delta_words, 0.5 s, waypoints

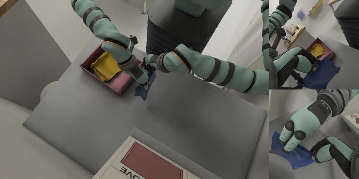R 8 609 259, 0 100 0, 71 0 -70, 0, tips 14 37 102, 18 48 104, 3 49 104. L 50 609 324, 0 100 0, 83 0 -56, 0, tips 13 -37 102, 18 -49 104, 4 -49 104. Base. Camera 1598, -3 93 36, 100 3 0

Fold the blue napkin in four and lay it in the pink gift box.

R left 43 up 8 away 31 tipaway 0t500511496i499490496m500496498 L left 42 up 8 away 31 tipaway 0t502488495i499510496m500504498 B500500500
